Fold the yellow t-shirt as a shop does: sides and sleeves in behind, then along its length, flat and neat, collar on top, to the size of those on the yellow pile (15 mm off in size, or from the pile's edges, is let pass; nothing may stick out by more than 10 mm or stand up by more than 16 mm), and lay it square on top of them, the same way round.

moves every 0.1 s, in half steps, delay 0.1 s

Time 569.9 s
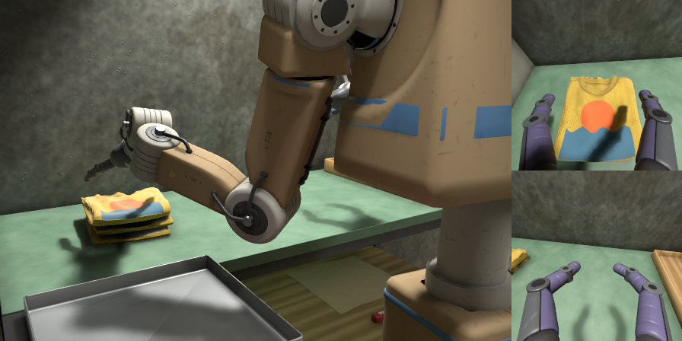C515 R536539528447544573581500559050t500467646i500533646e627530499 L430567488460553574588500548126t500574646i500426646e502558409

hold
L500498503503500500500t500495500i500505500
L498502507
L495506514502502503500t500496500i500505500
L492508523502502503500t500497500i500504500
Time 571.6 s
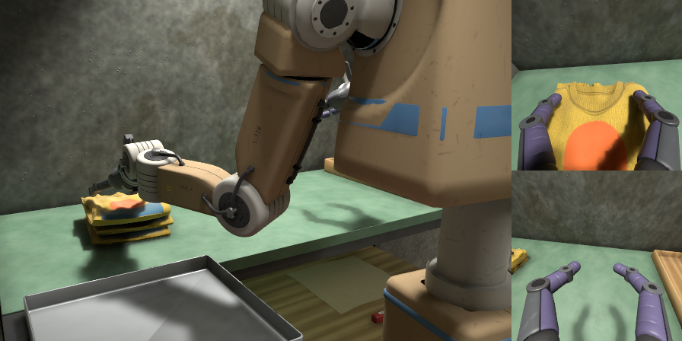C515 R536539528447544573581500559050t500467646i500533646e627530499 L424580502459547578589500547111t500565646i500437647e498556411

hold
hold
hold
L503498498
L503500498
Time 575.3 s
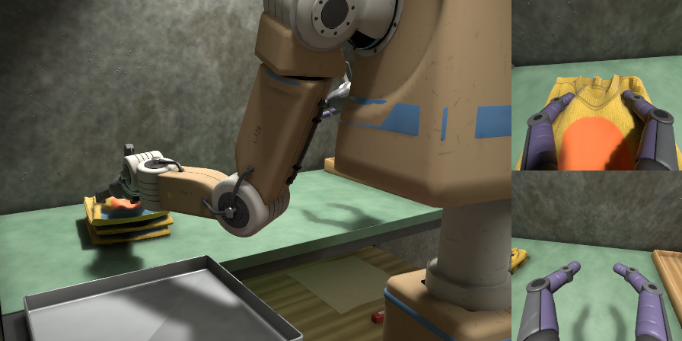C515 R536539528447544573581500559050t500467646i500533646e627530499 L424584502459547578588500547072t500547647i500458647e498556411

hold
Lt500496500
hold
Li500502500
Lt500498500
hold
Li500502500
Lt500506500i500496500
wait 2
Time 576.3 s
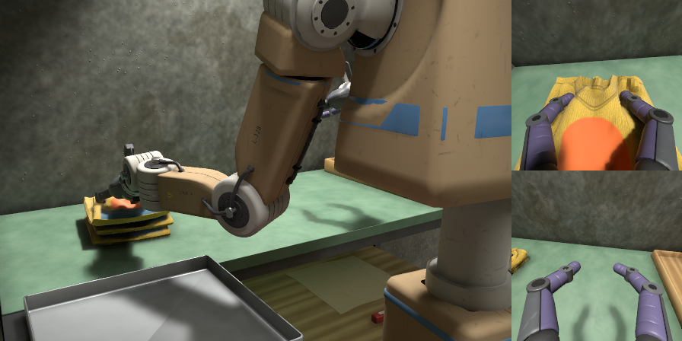C515 R536539528447544573581500559050t500467646i500533646e627530499 L424584502459547578588500547071t500545646i500457647e498556411

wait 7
L503500498
L503498498
hold
hold
hold
hold
hold
L503498498
L503496498
hold
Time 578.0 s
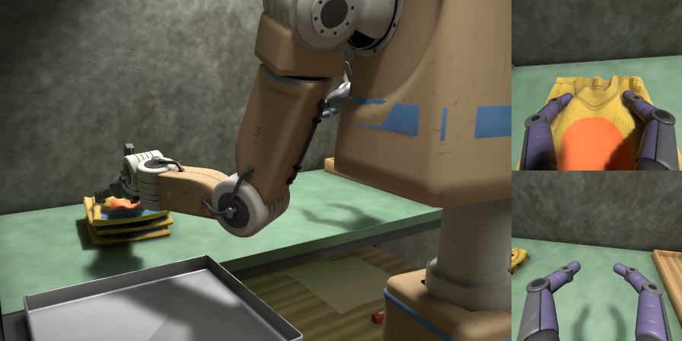C515 R536539528447544573581500559050t500467646i500533646e627530499 L424584502459547578588500547076t500548646i500456646e498556411

L502496499
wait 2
L503496498
Lt500507500i500491500
hold
Lt500506500i500492500
Lt500505500
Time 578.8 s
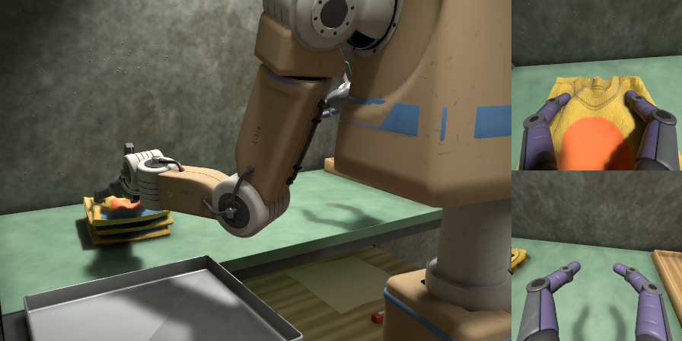C515 R536539528447544573581500559050t500467646i500533646e627530499 L424584502459547578588500547087t500553646i500450647e498556411

hold
Lt500502500
hold
Lt500499500
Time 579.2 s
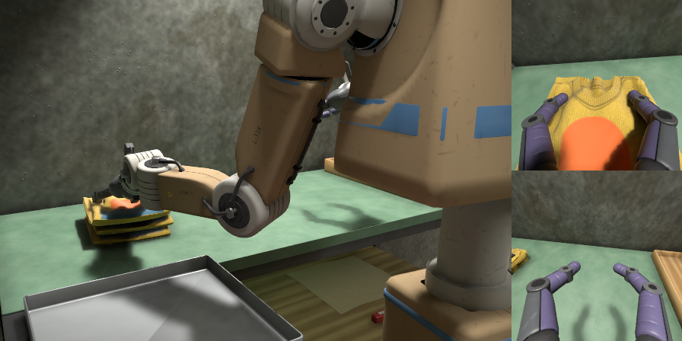C515 R536539528447544573581500559050t500467646i500533646e627530499 L424584502459547578588500547092t500556646i500447647e498556411

hold
hold
L502496499
L502494499
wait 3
Lt500504500i500492500
hold
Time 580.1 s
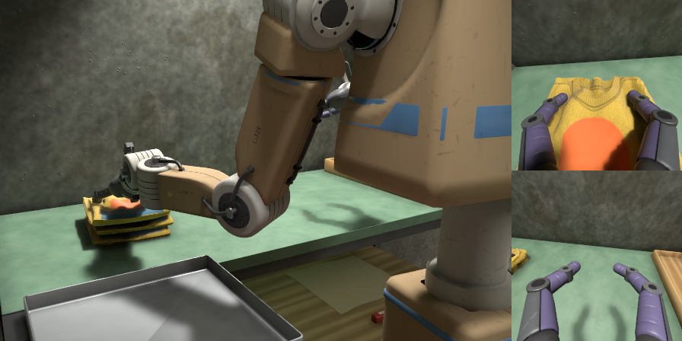C515 R536539528447544573581500559050t500467646i500533646e627530499 L424584502459547578588500547093t500556646i500446647e498556411

Li500492500
hold
hold
hold
hold
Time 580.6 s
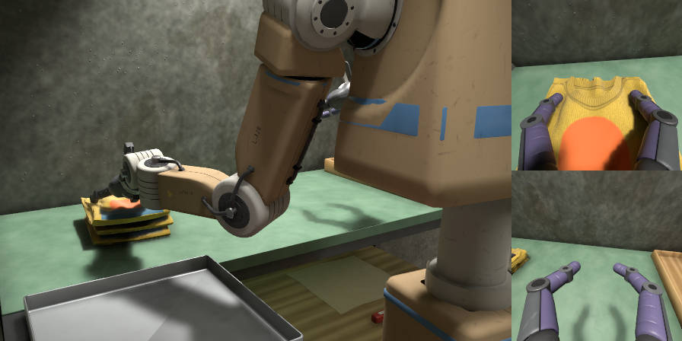C515 R536539528447544573581500559050t500467646i500533646e627530499 L424584502459547578588500547104t500559646i500438647e498556411

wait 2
L502498499
L502500499
L502500499
L502500499
L502502499
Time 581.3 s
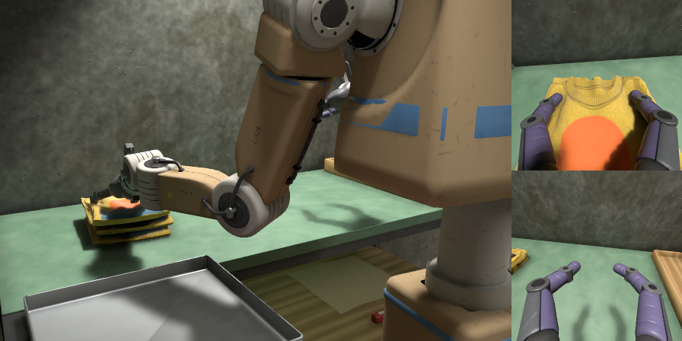C515 R536539528447544573581500559050t500467646i500533646e627530499 L424584502459547578588500547104t500559646i500438647e498556411

hold
hold
Li500506500
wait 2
L504502499i500503500
hold
L504500499
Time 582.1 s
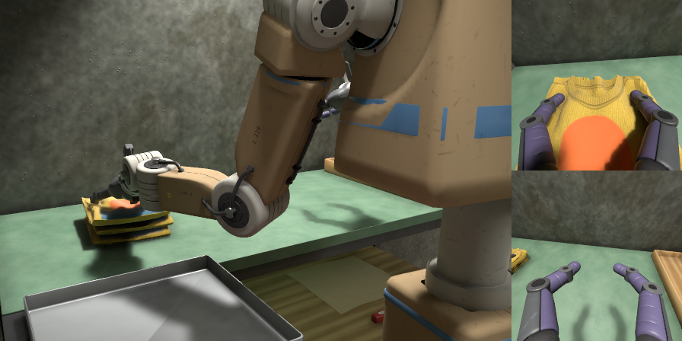C515 R536539528447544573581500559050t500467646i500533646e627530499 L423584502459547578588500547102t500560646i500441646e498556411

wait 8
Li500508500
hold
hold
hold
hold
hold
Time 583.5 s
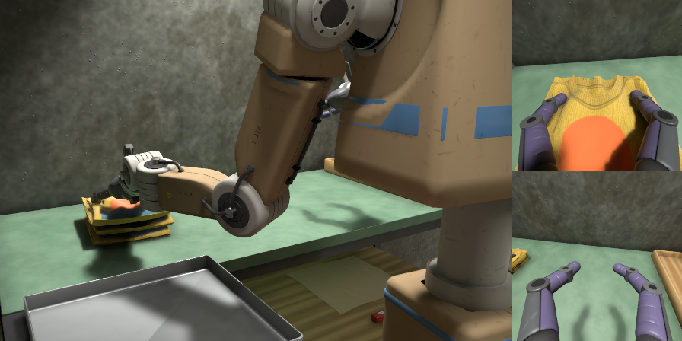C515 R536539528447544573581500559050t500467646i500533646e627530499 L423584502459547578588500547097t500560646i500446646e498556411

hold
hold
hold
hold
hold
hold
hold
hold
hold
Li500495501
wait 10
L502498499
L502494499
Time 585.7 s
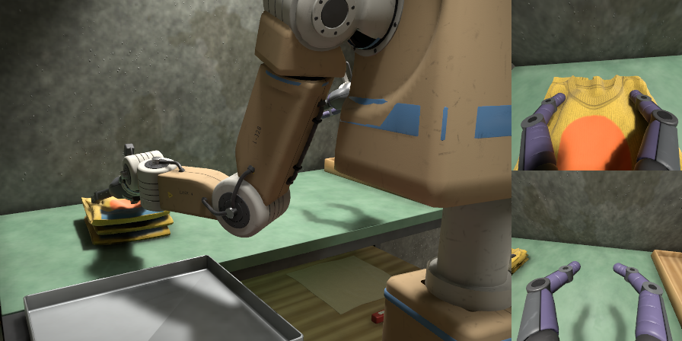C515 R536539528447544573581500559050t500467646i500533646e627530499 L424584502459547578588500547100t500559646i500443647e498556411

L502492499
L502490499
L503486498
L504482499
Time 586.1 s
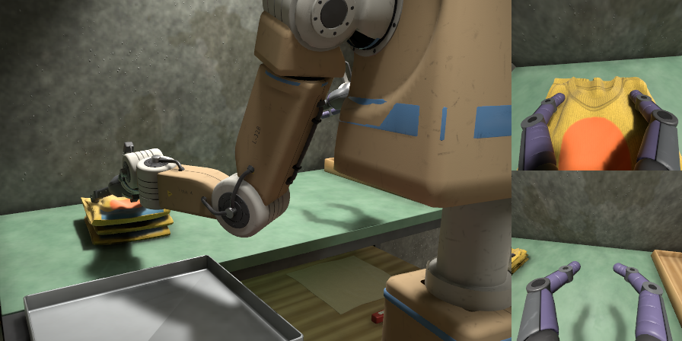C515 R536540528447544573581500559050t500467646i500533646e627530499 L424583502459547578588500547101t500559646i500442647e498556411

L503478500
L502474499
L502478499
L502482499
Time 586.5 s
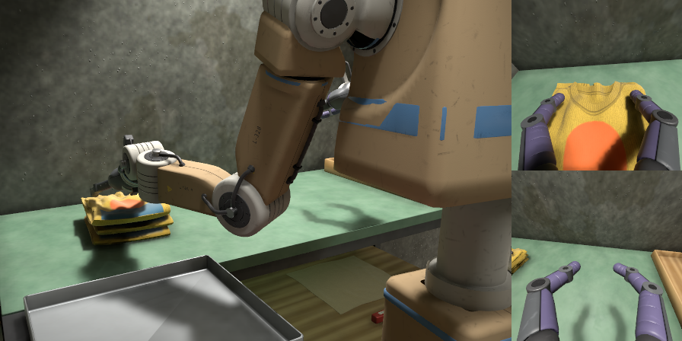C515 R536539528447544573581500559050t500467646i500533646e627530499 L424579502459547578588500547102t500560646i500441647e498556411

hold
hold
hold
L504494495t500508500i500491500
L504490492t500515500i500485500
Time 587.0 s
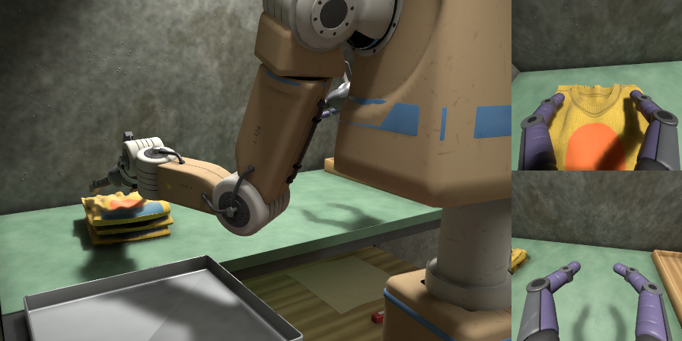C515 R536539528447544573581500559050t500467646i500533646e627530499 L424578502459547578588500547102t500560646i500441647e498556411

L507486485497500500500i500487499
L509482481
L509478479497500500500
L510476476498500497500i500499500
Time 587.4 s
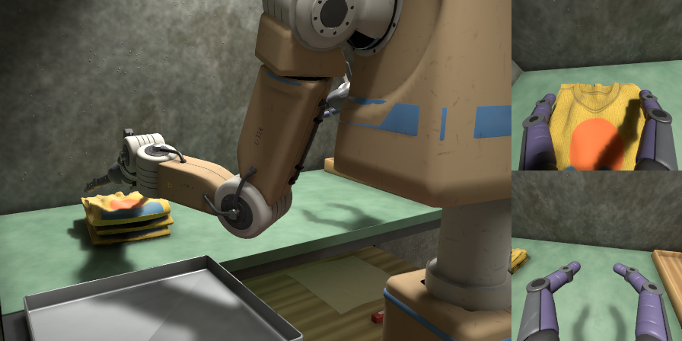C515 R536539528447544573581500559050t500467646i500533646e627530499 L425576499459548577588500547126t500575646i500427647e499557410

L510476473496500498500
L509476471
L510474473497500500500
L510474473496500498500
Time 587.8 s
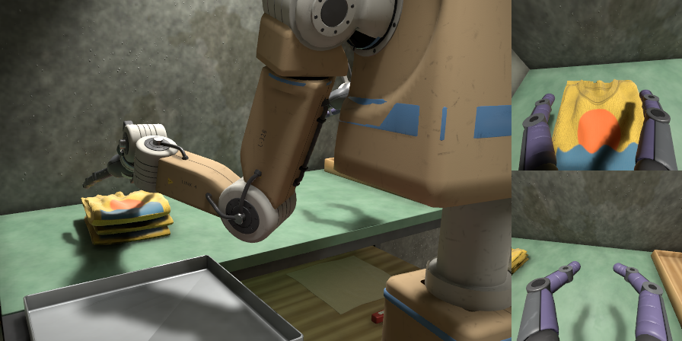C515 R536539528447544573581500559050t500467646i500533646e627530499 L426571494459550576588500547126t500575646i500426647e501557409

L509478479498500497500
L509480481499500498500
L507484485
L505488489499500498500
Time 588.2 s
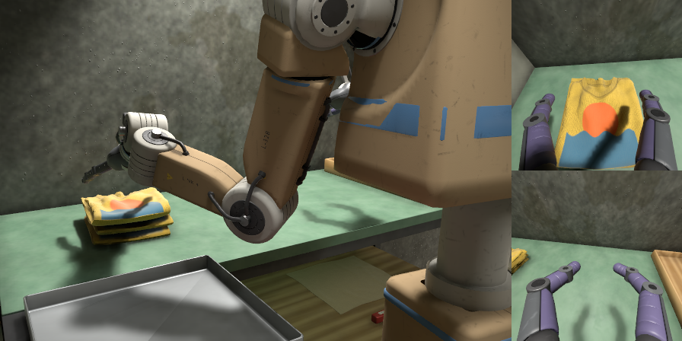C515 R536539528447544573581500559050t500467646i500533646e627530499 L428567489460552575588500547126t500575646i500426647e501557409

hold
hold
hold
hold
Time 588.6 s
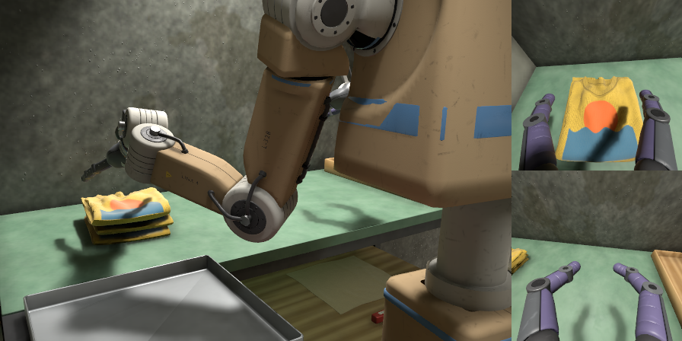C515 R536539528447544573581500559050t500467646i500533646e627530499 L428566488460553575588500547126t500575646i500426647e501557410

L496496495
L490496493
L482496489
L475496486
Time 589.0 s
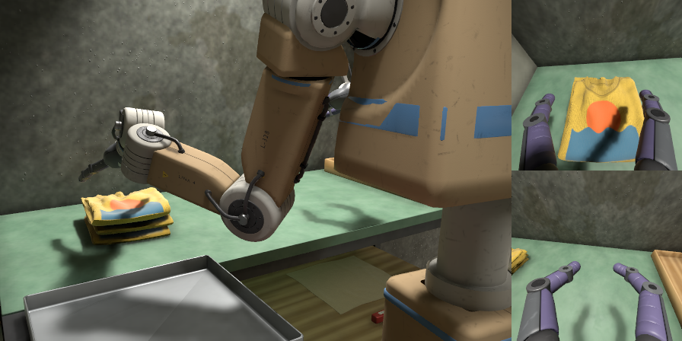C515 R536539528447544573581500559050t500467646i500533646e627530499 L426566487460553575588500547126t500575646i500426647e500557410

L469496485
L465494483
L468496484498502501500
L471496484
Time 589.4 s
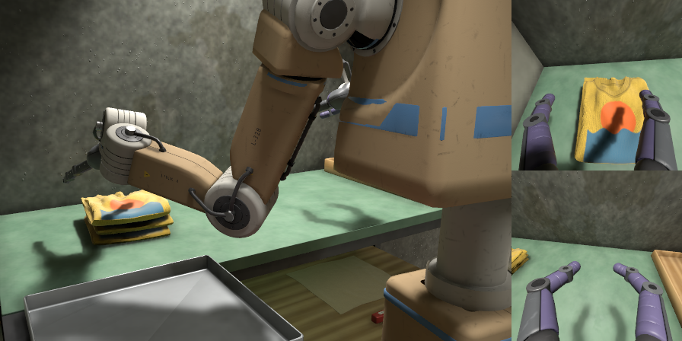C515 R536539528447544573581500559050t500467646i500533646e627530499 L419566484460553575588500547126t500575646i500426647e495556410

L478496487
L489496491
L496494495
L500494497
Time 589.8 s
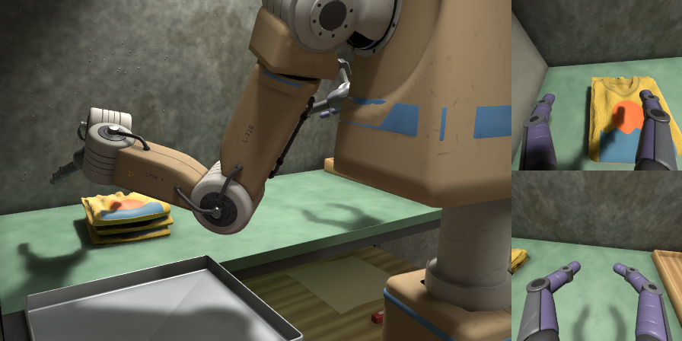C515 R536539528447544573581500559050t500467646i500533646e627530499 L415566481461553575589500546126t500575646i500426647e490554409

hold
hold
L502496499e508498514
Le525490544
Le533482565
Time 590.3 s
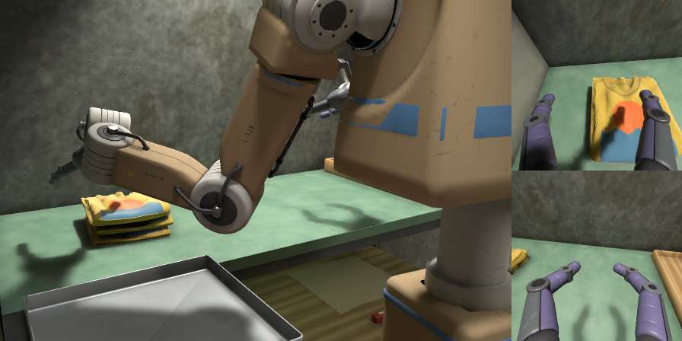C515 R536539528447544573581500559050t500467646i500533646e627530499 L414566481460553575589500547126t500575646i500426647e490554411

Le535476571
Le531472566
Le529470560
Rt500489500i500511500 L505494496500498500500e523474545
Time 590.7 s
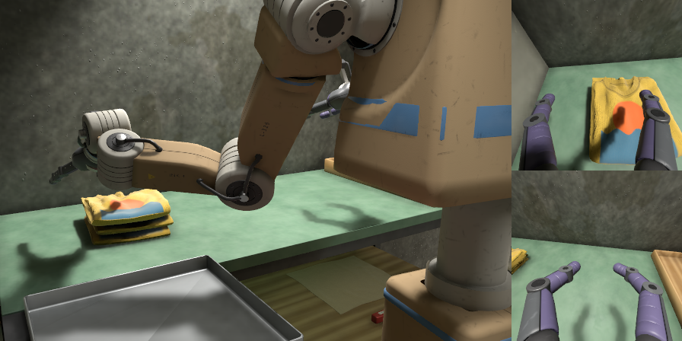C515 R536540528447544573581500559050t500467646i500533646e627530499 L414566482461553575589500546126t500575646i500426647e497549425

Rt500477500i500523500 L506490495e515486524
Rt500466500i500533500 L509484491
Rt500470500i500528501 L515478489
Rt500481499i500520499 L519470489
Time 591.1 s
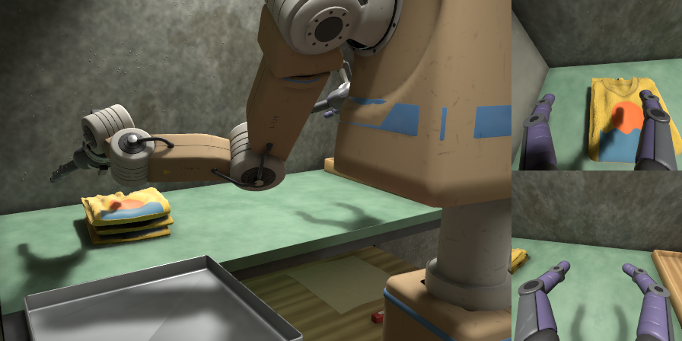C515 R536540528447544573581500559093t500444647i500554647e627530499 L415565481460553575588500547126t500575646i500426647e500544433

Rt500493499 L522464486
Rt500498500 L524458485
Rt500499500 L525456484
Ri500501500 L529452482
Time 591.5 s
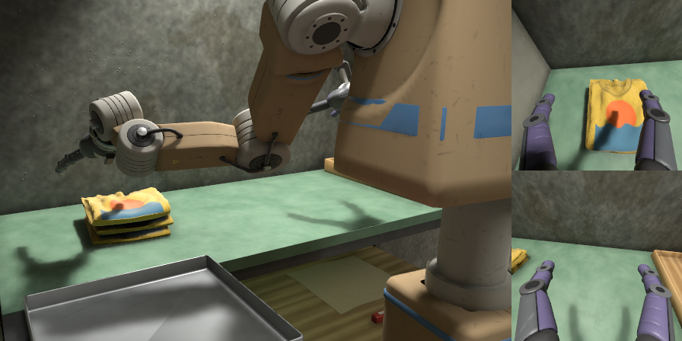C515 R536539528447544573581500559126t500426646i500573646e627530499 L419559479460553575588500547126t500575646i500426647e502538440

L530452480e510412557
L533452481e517422544
L532452479
L530456480
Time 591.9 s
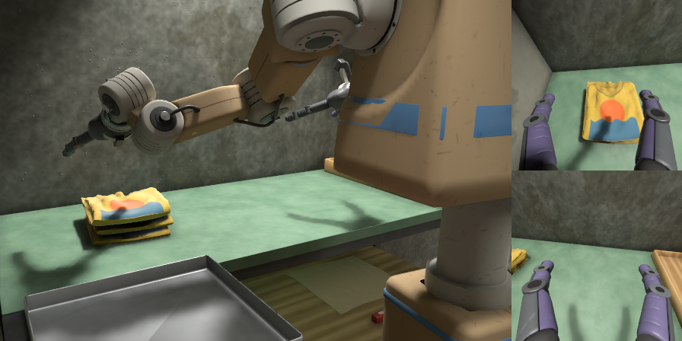C515 R536540528447544573581500559126t500425646i500574646e627530499 L425550476460552575588500547126t500575646i500426647e504518453

L529458482e509450516
L524462482e502452513
L521466485e500458510
L516474488e499472506
